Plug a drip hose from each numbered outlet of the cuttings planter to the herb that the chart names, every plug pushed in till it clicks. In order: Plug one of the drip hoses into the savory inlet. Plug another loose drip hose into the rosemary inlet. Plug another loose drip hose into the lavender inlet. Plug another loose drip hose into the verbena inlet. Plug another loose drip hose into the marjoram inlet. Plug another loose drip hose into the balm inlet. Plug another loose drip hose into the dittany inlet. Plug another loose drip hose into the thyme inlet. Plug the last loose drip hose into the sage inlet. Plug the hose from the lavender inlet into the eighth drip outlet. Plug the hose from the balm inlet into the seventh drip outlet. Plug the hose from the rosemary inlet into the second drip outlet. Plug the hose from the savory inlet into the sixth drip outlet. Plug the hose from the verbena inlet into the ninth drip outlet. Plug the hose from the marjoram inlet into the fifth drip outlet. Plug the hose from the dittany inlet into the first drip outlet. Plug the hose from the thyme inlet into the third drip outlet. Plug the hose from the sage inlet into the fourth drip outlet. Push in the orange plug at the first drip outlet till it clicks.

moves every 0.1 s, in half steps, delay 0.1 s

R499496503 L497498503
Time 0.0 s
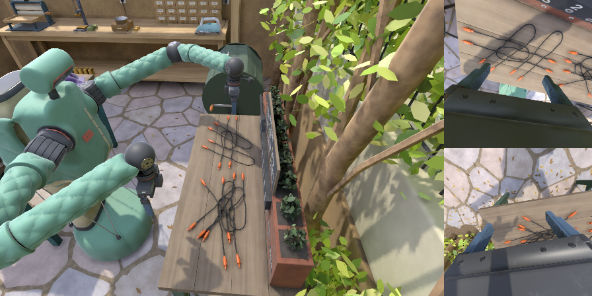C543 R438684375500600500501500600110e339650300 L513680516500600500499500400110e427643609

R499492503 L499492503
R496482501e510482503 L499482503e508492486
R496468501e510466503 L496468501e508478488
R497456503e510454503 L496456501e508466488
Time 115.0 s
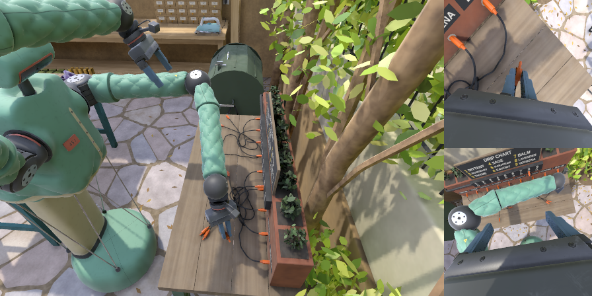C543 R451598438550586496493500400110e378533324 L505718365521592466415500447013e468631502

L536442613502446499500e491456574
L533444612503448501500e488456566
L536440615501444502500e485458569
L533444612501446502500e484464561
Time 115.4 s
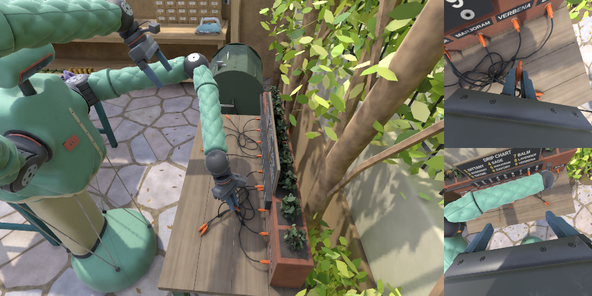C543 R451598438550587496493500400110e378533324 L513706389532592478443500418013e465620519

L537454616503444501500e484470559
L541468617503444501500e484480555
L549484610500448500500e489494545
L556496594500456500500e494504530
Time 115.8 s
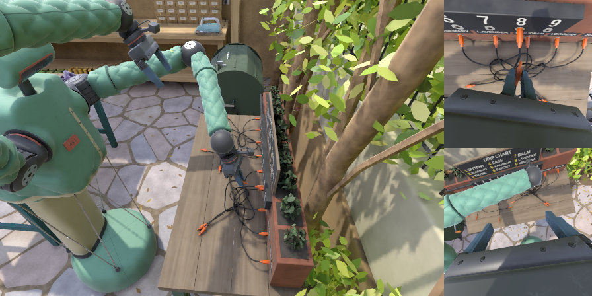C543 R451598438550586496493500400110e378533324 L520699410537592491476500403013e462614529

L556504552503474501500
L547510517502490499500
L527506498
hold
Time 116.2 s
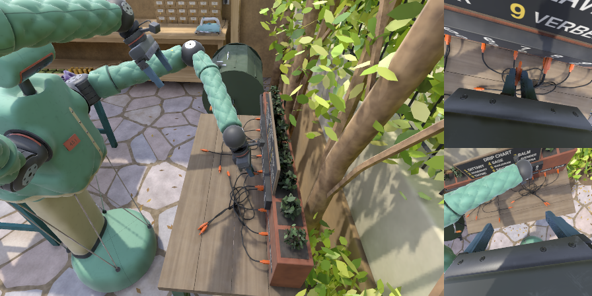C543 R452598438550587496493500400110e378533324 L532701420538593497493500400013e461615533

L497496499500500500500
hold
hold
L504502500499500498500
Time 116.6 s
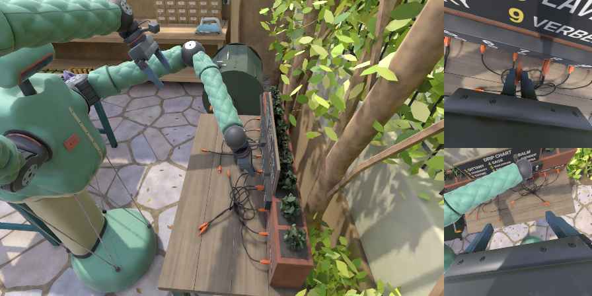C543 R451598438550586496493500400110e378533324 L532701420538593497493500400013e461615533

L515510499500500496500
L521512499500500496500
L519504499
L517498500
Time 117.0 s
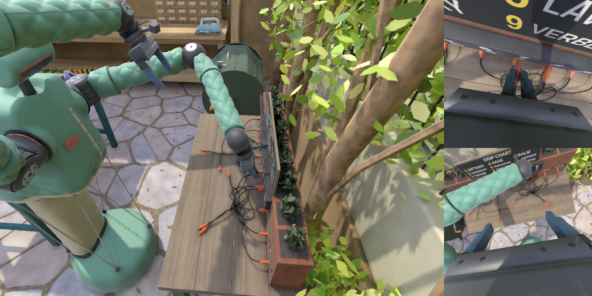C543 R452598438550587496493500400110e378533324 L536704420540592497493500400013e462617531

L516496498e506512483
L517496500501500502500e508514480
L519496499e506514483
L519498499e506516487
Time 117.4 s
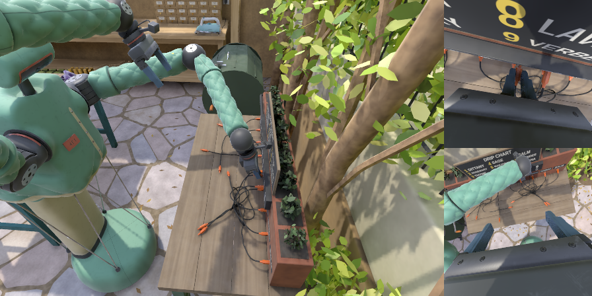C543 R451598438550586496493500400110e378533324 L538703419538593498493501400013e463618529

L515498499499500496500e505512490
L508498499499500492500e502508495
L506500500498500488500e501506497
L506498500498502488500
